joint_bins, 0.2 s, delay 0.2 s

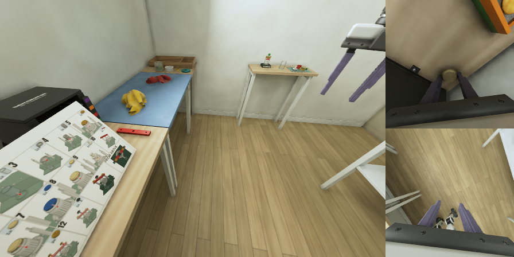R joints 120 47 -100 51 -82 112 -133, 525 -452 318, 0 0 -100, -68 -74 0, 58. L joints 98 78 -121 54 -81 53 19, 445 750 21, 25 23 -94, -68 74 0, 49. Torso joints 403. Base. Head 0 41. Camera 154 0 499, 75 0 -66, 0 -100 0

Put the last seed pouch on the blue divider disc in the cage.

128 128 128 128 128 128 128 115 143 133 136 134 115 146 126 93 128 128 128 128 128 128
